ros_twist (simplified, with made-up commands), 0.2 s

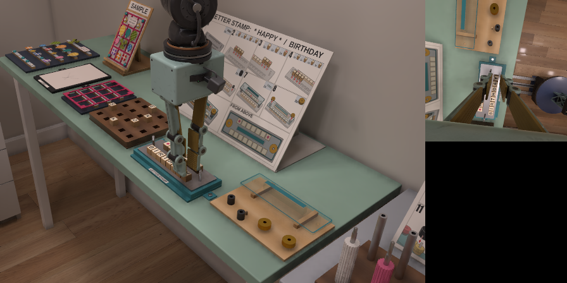R 777 -299 71, 0 0 -100, -100 0 0, 24. Camera 269 -940 615, 57 64 -52, 76 -65 4

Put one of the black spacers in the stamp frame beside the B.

twist: {linear: {x: 0.014, y: -0.047, z: 0.156}, angular: {x: 0.00, y: 0.00, z: 0.00}}
gripper: {position: 0.024}
